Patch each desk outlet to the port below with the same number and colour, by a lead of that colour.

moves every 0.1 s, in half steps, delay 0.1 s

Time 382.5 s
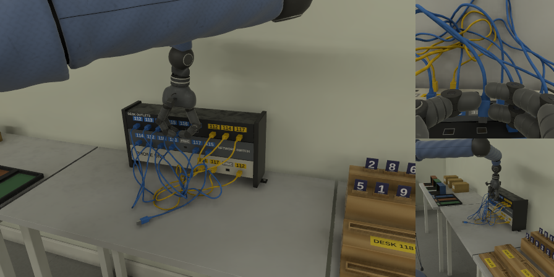C523 R470610515489599505407488535006t500484658i515509660m485515660e532499419

hold
R499494503503500497500
R502494508505500496500
R502494508
R501496506502500499500
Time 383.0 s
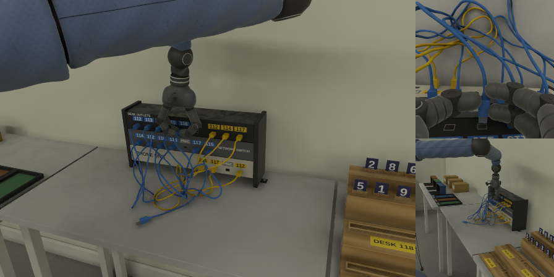C523 R471610516490599506407489535006t500484658i515509660m485515660e532499419

R501498506
R500500504
R500498504
R500498504
R500498504
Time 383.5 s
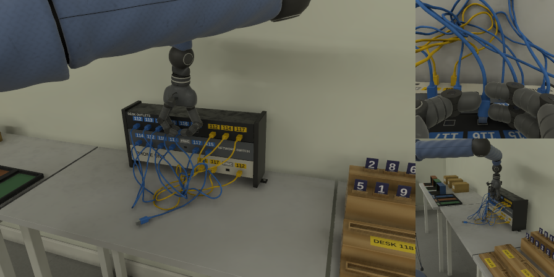C523 R472610518490599507407489534006t500484658i515509660m485515660e532499420

R500496504
R501496506500500496500
R501496506499500494500t500516490i500486492m500485492
R499496507t500518489i500485491m500483491
Rt500520487i500483490m500481489
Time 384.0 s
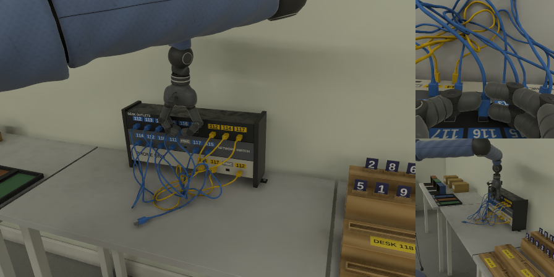C523 R472610519493600506406491534006t500484658i515509660m485515661e531499422

Rt500521486i500482489
hold
hold
R501496506501500497500
R501496511503500497500
R501498513
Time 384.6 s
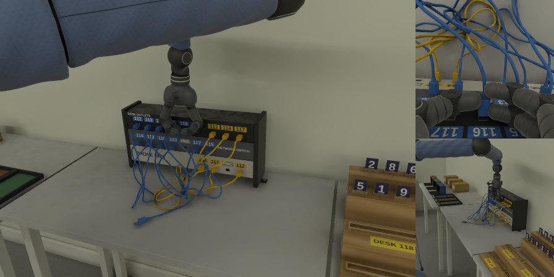C523 R472610519494600507406492534005t500484658i515509660m485515661e530499422

R501496513
R502496514
R503498516
R504496518
R505496520
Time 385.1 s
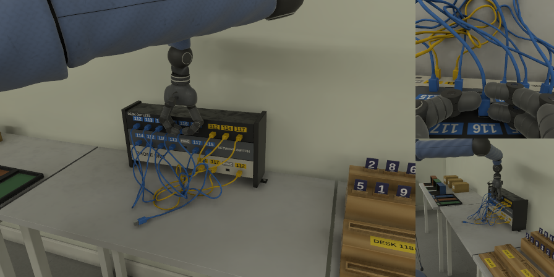C523 R473610521494600508406492534006t500484658i515509660m485515661e530499423

R504496518
R505496520
R508496523
R509496524
R509496524
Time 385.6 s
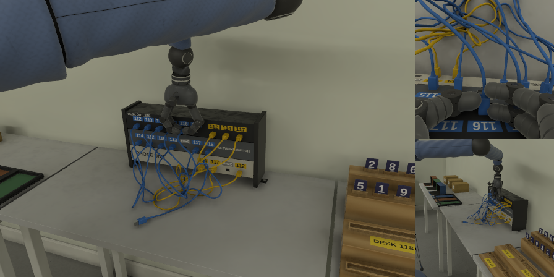C523 R473610521494599508406491533006t500484659i515509660m485515661e529499423

hold
hold
hold
R503496512
R498496501
R497496497
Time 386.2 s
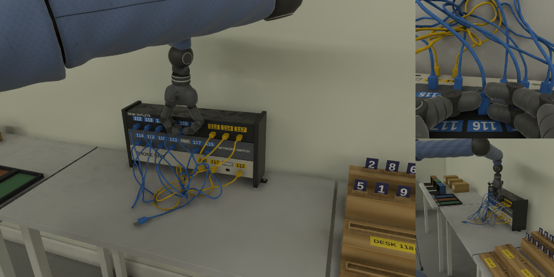C523 R473610521494599508406491533006t500484659i515509660m485515661e530499423

R497496497
hold
hold
Rt500520487i500485491m500483490
R498496501t500510493i500495495m500492494
Rt500498499i500508499m500502498e497496503
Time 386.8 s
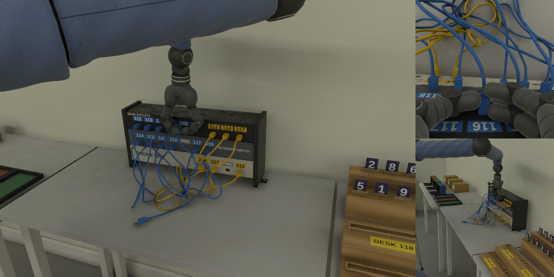C523 R473610521494599508406491534006t500484659i515509660m485515661e530499423

Rt500494500i500512500m500506499
Rt500493501i500513501m500506500
R497492497t500494500i500508501m500506500
R491474484t500498500i500503500e503482492
R485454467500500500500t500498500i500502500m500506500e503452483
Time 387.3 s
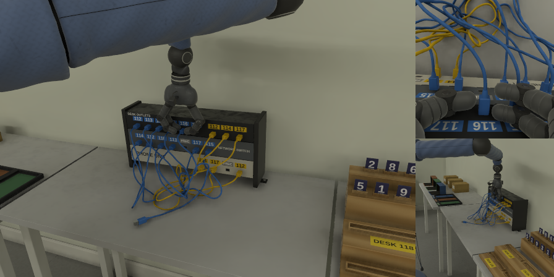C523 R473610521494600508406492534021t500477659i515521660m485521660e530498423

R474442439m500503500e513448466
R465444419500494500500t500498500i500502500m500501500e521464455
R465464419500478500500e519482460
R471488427497458499500
R473508431497438499500
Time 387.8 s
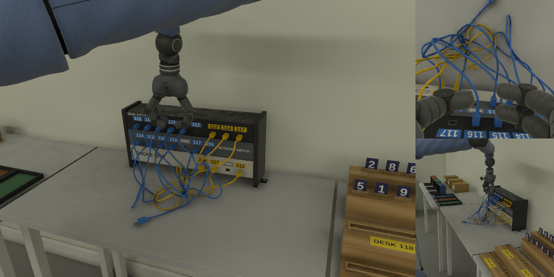C523 R466598504494599508403492524027t500475658i515524660m485525660e533487414

R471520432497424499500
R472526434499416498500e509504485
R473532437499412498500e507506490
R476534443500412500500e506510493
R476536447500412500500e504512498
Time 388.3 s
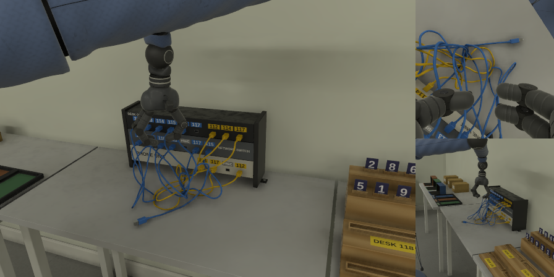C523 R460605487492600502412494453027t500475658i515524660m485525660e536488409

R477536451502412499500e503510501
R477540451502410499500e497510508
R478540453502410499500
R480544452502410499500
R480546452503410501500
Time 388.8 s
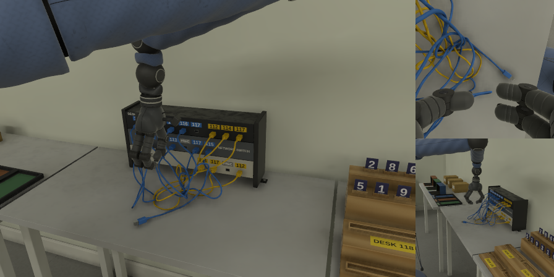C523 R455616474493600497474495404027t500475658i515524660m485525660e536490411

R478550453501412502500e494518516
R479556455500416500500e494520520
R482562460503420501500e493528519
R487562471501434502500
R492558482500452500500
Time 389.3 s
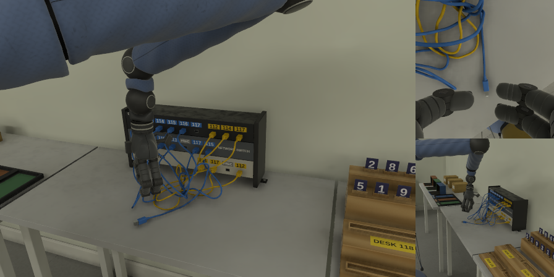C523 R450632463496600494548497413027t500475658i515524660m485525660e534495416

R496556491500472500500
R498550496
R497530499
hold
hold
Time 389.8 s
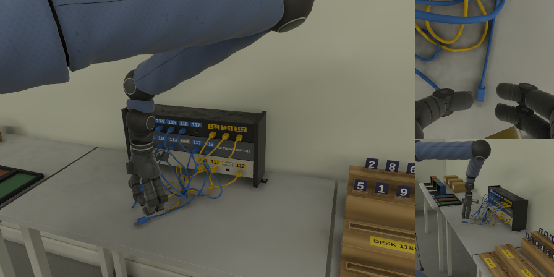C523 R450644461497600493563496422027t500475658i515524660m485525660e532504420

R497496499502500499500
hold
hold
R497516499500498500500
R495534498500494500500e501542502
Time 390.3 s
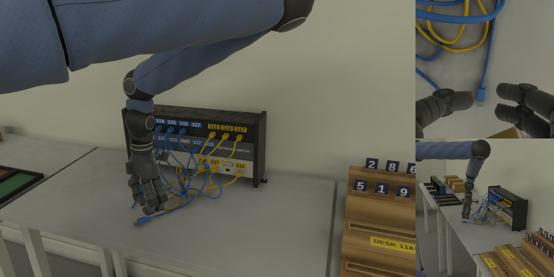C523 R449644461497600494563497422027t500475658i515524660m485525660e532504420

R494546496500494500500e506560495
R495546498501494502500e506554495
R497536497
R497522499
R497510499
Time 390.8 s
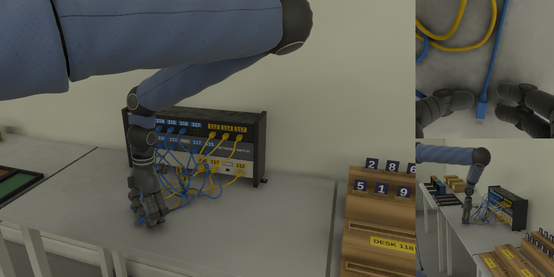C523 R449655461496600493566497425027t500475658i515524660m485525660e532514420

hold
Ri500501501
Rt500499501i500501502
hold
R497502497
R494502496t500503501i500498502m500496500
Rt500504501i500496501m500495500
Rt500504501
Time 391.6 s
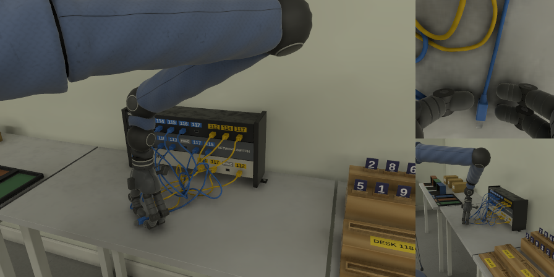C523 R449656461497600494566498425026t500475658i515523659m485524660e532515421

Rt500503500i500496501m500495500
Ri500496501m500495500
Rt500502500i500496501m500495500
Rt500503501i500496501m500495500
Rt500503501i500497501m500495500
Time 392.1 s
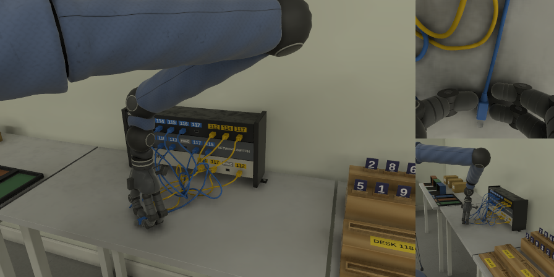C523 R448656461496600494566498425015t500480658i515517659m485517660e532515421

Rt500503501i500497501m500495500
Rt500498501i500496501m500501500
Rm500501500
Ri500496501
Ri500496501
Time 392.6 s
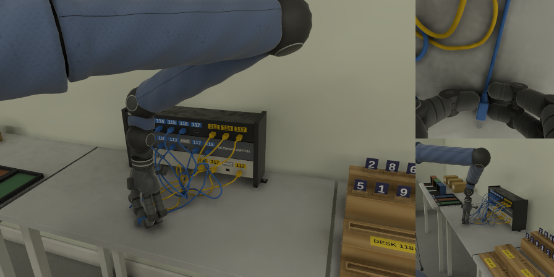C523 R448656461496600494566498425009t500482658i515512659m485514660e532515421

Ri500496501
Ri500496501
Ri500496501
Ri500496501
Ri500496501
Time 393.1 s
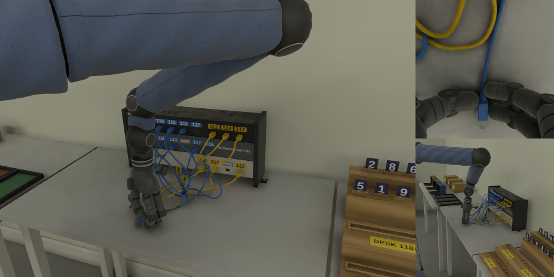C523 R448656461497600494566498425008t500481658i515508659m485514661e532515421

Ri500496501
Rt500504499i500498499m500496498
Rt500513494i500492495m500490494
Rt500520489i500487492m500484491
Rt500521487i500485490m500482489
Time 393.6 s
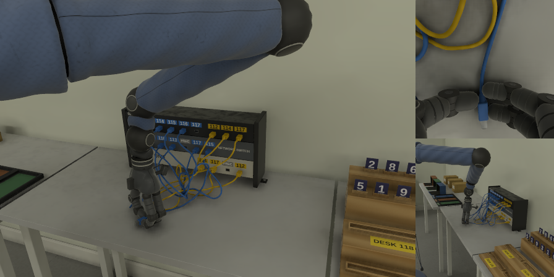C523 R448656461497600494566498425006t500482658i515506659m485514660e532515421

Ri500485491m500482490
Rt500519488i500485491
R497490499
R497478499m500481490
R499464503t500518489i500486492m500482491
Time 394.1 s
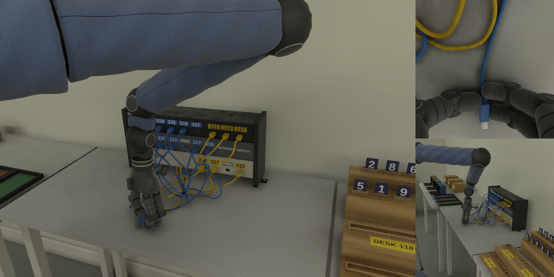C523 R448656461496600493566497425002t500485657i515505658m485514660e532515421

R503454505t500515492i500488494m500485493
R506452513t500514493i500489495m500486493
R507458515i500489494
R505474511t500515492i500488493m500485492
hold
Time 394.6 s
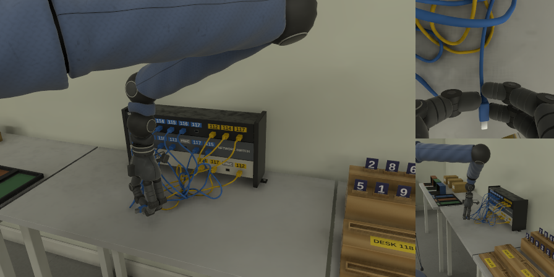C523 R450646463496600494566498425003t500484658i515505659m485514661e533509418

hold
hold
R478496499500504500500
R455496498500510500500e479500532
R433498498499516498500e471508546
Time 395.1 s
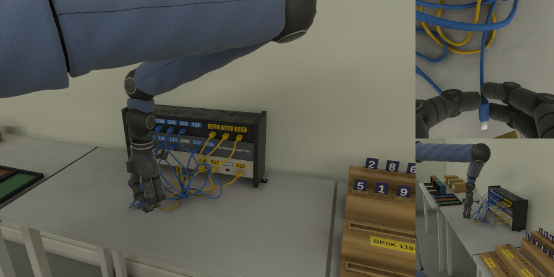C523 R447644464496600493565498424003t500484658i515505659m485514661e533509419

R418498498499524498500e463516554
R405500500500532500500t500516491i500487493m500484492
R400496502500536500500t500518489i500486491m500482490
R400508498498534501500t500520487i500484490m500481489e449524565
R409514498500530500500t500521486i500483489m500480488
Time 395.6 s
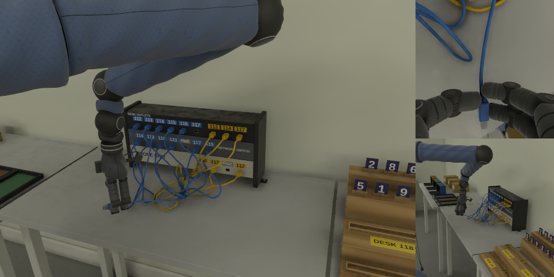C523 R425645464495600494543497410003t500484658i515505659m485514661e522512435

R433532498500524500500
R462544498501516502500
R486542498501508502500t500520487i500485490m500481489
R497530497
R497516499t500517490i500487492m500483491
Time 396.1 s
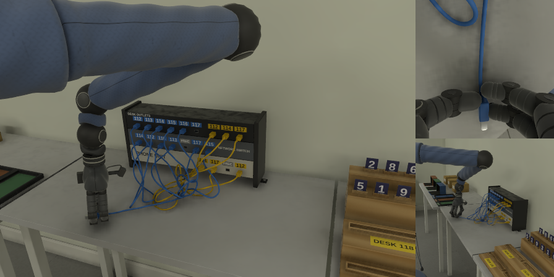C523 R413654464494600495528497404002t500484658i515504659m485514661e512521445

Rt500515491i500489493m500485492
Rt500510494i500496496m500491494
Rt500499499i500509500m500502498
Rt500491502i500516501m500509499
Rt500490502i500518501m500510499
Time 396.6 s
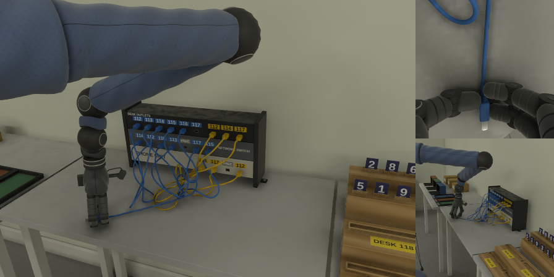C523 R413656464494600495528497404007t500483658i515509659m485516660e512523445

Rt500490502i500516501m500509500
Rt500492501i500507500m500504500
Rt500494501
Rt500496500i500499500
hold
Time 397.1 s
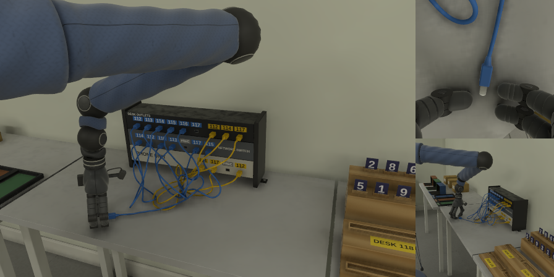C523 R413655464494600495528497404030t500472659i515525660m485525660e512523445

R499494498
R497472499t500501500
R497446499t500506499i500498499m500497499e505462496
R497426499t500509497i500495498m500495498e505446496
R497424499t500502500i500499500m500499500e506446495
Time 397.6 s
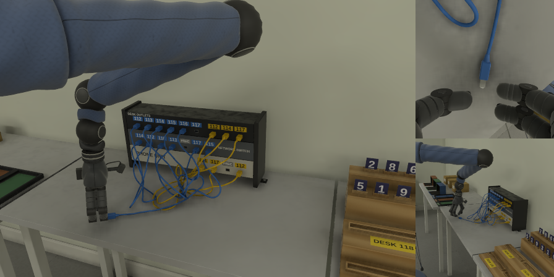C523 R413648464494600495528497404027t500474658i515524659m485523660e513519445

R497452499i500501501m500502501
R498478501
hold
hold
R511506504500490496500t500503500i500497500m500497500
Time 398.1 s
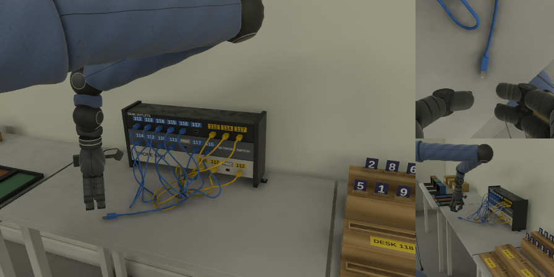C523 R413640464494600495528497404027t500475658i515523660m485524660e513511444

R523516507501476493500t500505498i500496499m500496499
R531524510502462490500t500503500i500497500m500497500
R533526509503452488500t500506498i500495498m500495498
R530530508505450487500t500500501i500500501m500500501
R525532506506454489500t500503499i500496499m500496499
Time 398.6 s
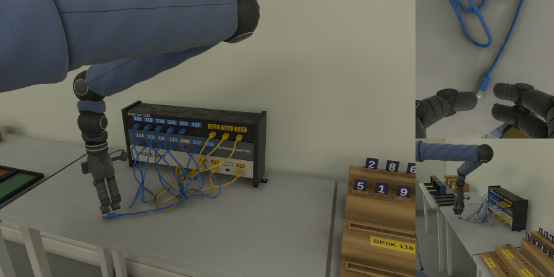C523 R419645466501600495551495414019t500479658i515520659m485520659e511512446

R514536502505468491500t500498501i500502501m500501501e487512515
R504538500504482494500t500498501
R499530498m500502501
R499522498
Rt500495505
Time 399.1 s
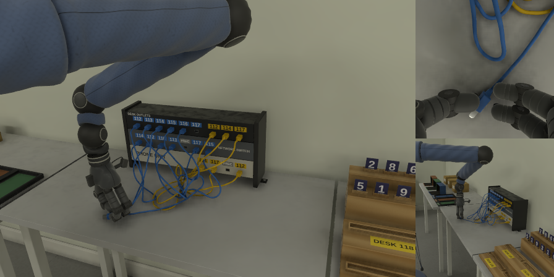C523 R423653468508600500571494430015t500482654i515520660m485520660e508515450

R500514496499500498500t500493507
Rt500492509
Rt500491511
Rt500490512
R500500496t500488513
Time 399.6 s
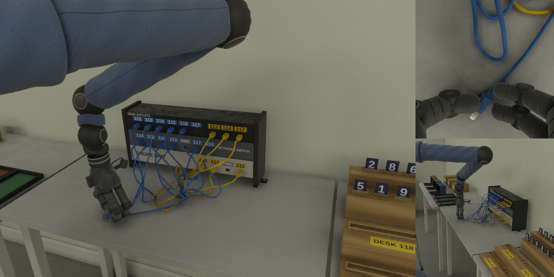C523 R423654468508600500571494430015t500483652i515520660m485520660e508515450

R500490496t500484513i500503500m500503500
R497490499t500484512
R494496501t500485509
R494498501t500502497
R496502500t500508493
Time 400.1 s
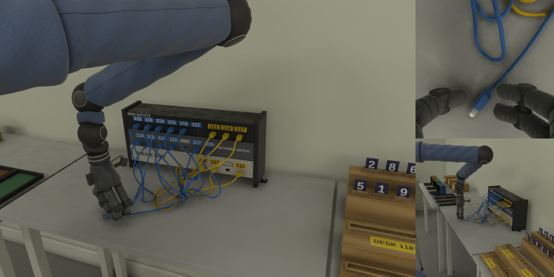C523 R423652468509600500571494430034t500466666i515523660m485523660e507514450

R497510497
R499512498
R499512498
R497510499t500501499
hold
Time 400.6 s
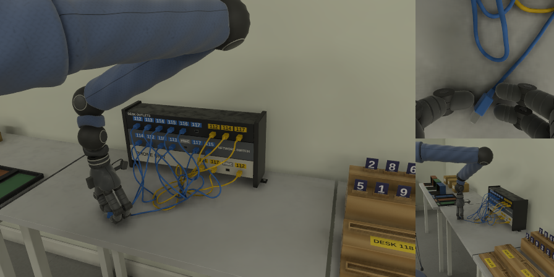C523 R423655468509600500571493430026t500475659i515523660m485523660e507516451

Ri500500501
hold
hold
R498502501t500500501
R497502503i500500502
R498502505
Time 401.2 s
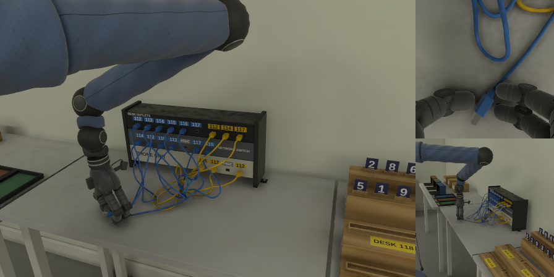C523 R423655468509600500571493430025t500476658i515523659m485523660e507517451

R498502505
R498502505
hold
Rt500498501
hold
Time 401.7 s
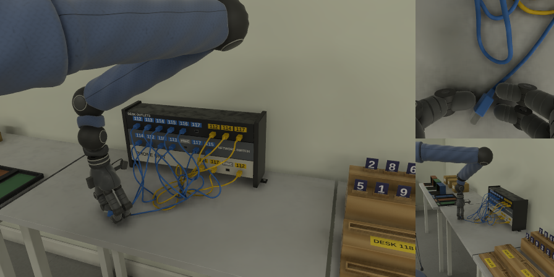C523 R423655469509600500571493430024t500476658i515523660m485523660e506517451

hold
R498496501i500500503
R497490499501498502500
R497490499497488503500i500500502
R498492496496476506500
R498494496494470507500t500501500e519492485
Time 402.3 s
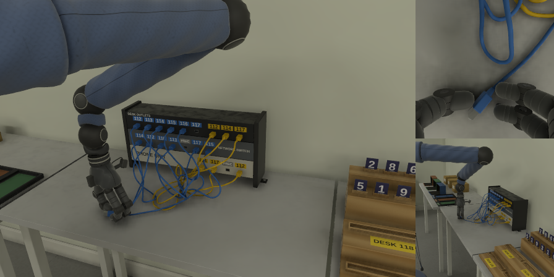C523 R422654469508600499575494434026t500475659i515523662m485523660e507516450

R499496494494472507500i500500499
R498496496497482503500
hold
R497498499500498500500i500500499
R497498499
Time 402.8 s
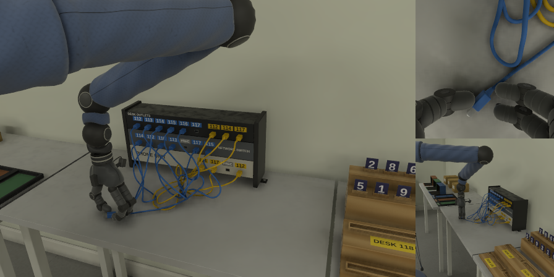C523 R423654468504600498585495447025t500476659i515523661m485523660e509514448

hold
hold
hold
R497492499
R497488499
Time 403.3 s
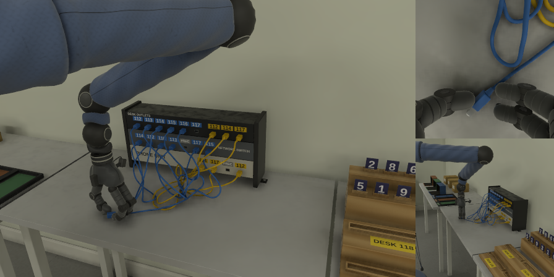C523 R423654468504600497585495448025t500476659i515523660m485523660e510514448

R497490503499498503500
R499496507498496505500
R501504506
R500510500
R497512499
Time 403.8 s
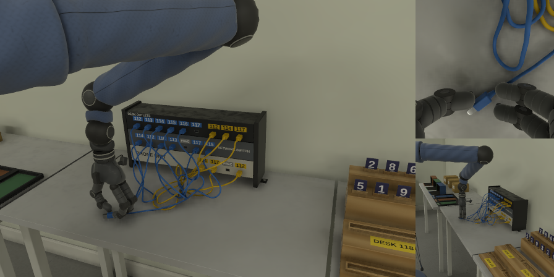C523 R423653469502600497586497449025t500476659i515523660m485523660e511514447

R497512499
hold
hold
hold
hold
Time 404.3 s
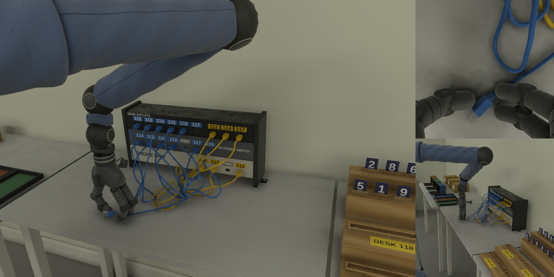C523 R423655469502600497586496449024t500476659i515522659m485523660e511516447

R496502502i500501502
R497502503
R495502504
R496502506
Ri500501503
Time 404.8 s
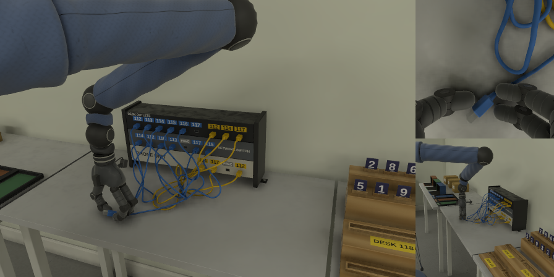C523 R422655470502600497586496449025t500476659i515523659m485523660e510516447

hold
hold
hold
R498488501501502502500
R499476498502506504500t500502500i500498502m500498500
R500474496509518509500t500504498i500497499m500497499e543494458
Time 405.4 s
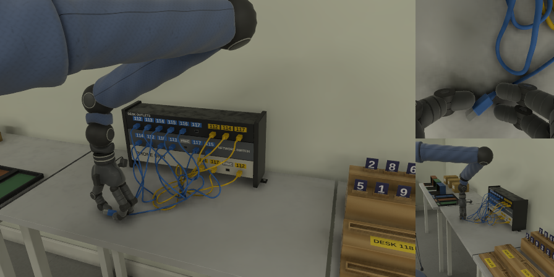C523 R422654471502600497586497449025t500476659i515523661m485523660e510515447

R503480492514532516500t500503500i500495499m500497500e562504434
R504486489517542518500t500503498i500495497m500497498
R502488486522544519500t500508496i500491496m500493497
R502490486524546518500t500499500i500499500m500499500
R502494486525546515500t500505498i500495499m500495499
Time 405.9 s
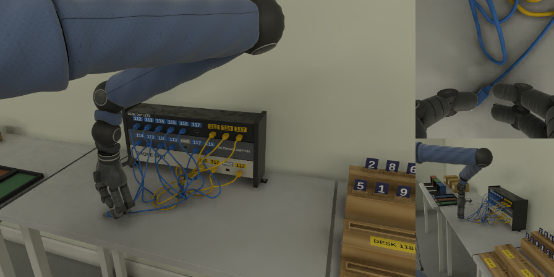C523 R423650469490599510567514427014t500481657i515517659m485518658e524517432

R501500484523540512500t500499503i500501502m500500502
R500502487519534509500t500504499i500496499m500497499e533530447
R500500491513520505500t500498502i500502501m500501501
Rt500499501i500502501m500501501
hold
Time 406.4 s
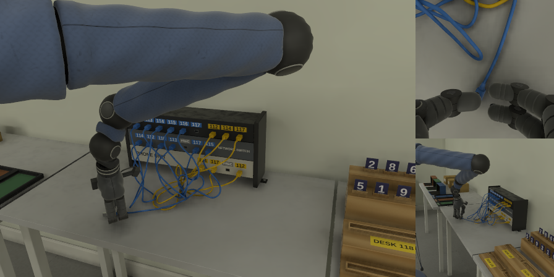C523 R424650467488594531540533414008t500484657i515514659m485515659e533525418

R497498499500500500500
R497500499
R494506501500504500500
R492512502500506500500
R494512501499506498500
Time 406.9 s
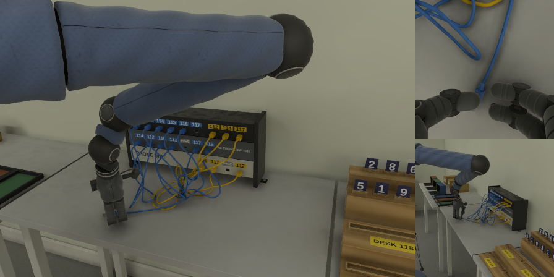C523 R423651467488594532537534414011t500482658i515516660m485516660e533526418

R496510500
R497506497500500500500
R497504497
R498504496
hold
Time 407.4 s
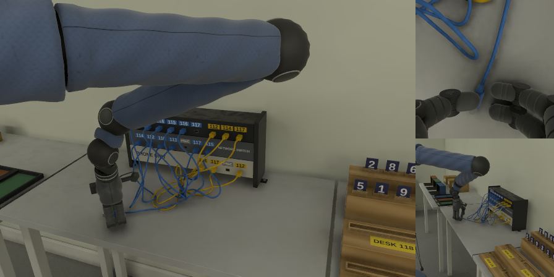C523 R423653467489594532535534413012t500482658i515516660m485516660e532528420

Rt500499501
hold
Rt500500502
hold
R496500502
R497502503t500500502
R496502506
